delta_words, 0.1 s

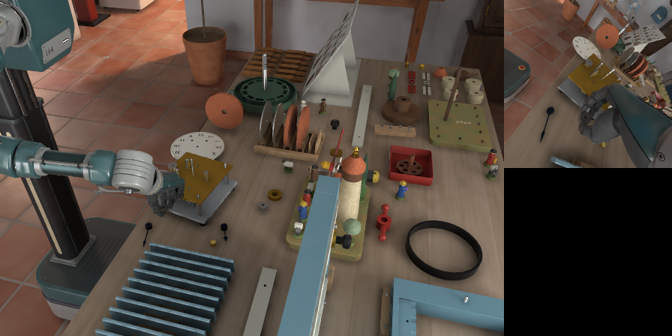R -227 727 774, -1 100 0, 31 1 95, 17, tips 15 31 124, 24 64 126, 6 62 125, -10 43 56, -22 42 51. Base. Camera 1622, -1 62 79, 100 2 0

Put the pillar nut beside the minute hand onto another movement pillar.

R right 42 up 20 away 25 cw 10 close 15t501509498i499494499m500496498r500500500l501499500 B500500500
